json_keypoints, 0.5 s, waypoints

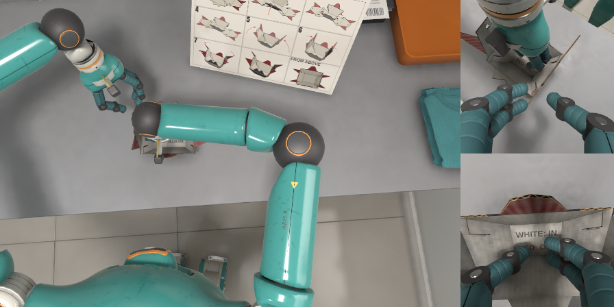R 474 33 866, 13 2 -99, -8 100 1, 18, tips 0 -18 146, 12 17 147, -12 17 147. L 515 115 985, -22 -27 -94, -63 77 -7, 23, tips 0 21 146, 12 -19 147, -12 -20 147. Base. Camera 242 -149 1772, 21 2 -98, 8 -100 0
{"right": {"points": [458.1, 30.9, 985.5, 475.1, 14.3, 866.3, 471.9, 52.1, 866.6], "thumb": [0.0, -18.0, 145.7], "index": [11.5, 16.9, 146.7], "middle": [-11.5, 17.2, 146.8]}, "left": {"points": [541.0, 146.9, 1097.9, 501.4, 131.5, 983.7, 528.6, 98.5, 986.7], "thumb": [0.0, 20.5, 145.7], "index": [11.5, -19.4, 146.7], "middle": [-11.5, -19.5, 146.9]}, "base": [0.0, 0.0, 0.000]}

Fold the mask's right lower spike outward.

{"right": {"points": [459.2, 31.3, 947.3, 477.1, 14.4, 828.4, 473.9, 52.3, 828.6], "thumb": [0.0, -18.2, 145.0], "index": [11.5, 17.2, 146.2], "middle": [-11.5, 17.3, 146.3]}, "left": {"points": [540.9, 147.0, 1098.3, 501.0, 131.7, 984.1, 528.2, 98.5, 987.2], "thumb": [0.0, 21.0, 145.7], "index": [11.5, -19.5, 146.7], "middle": [-11.5, -19.6, 146.9]}, "base": [-0.1, -0.1, 0.000]}
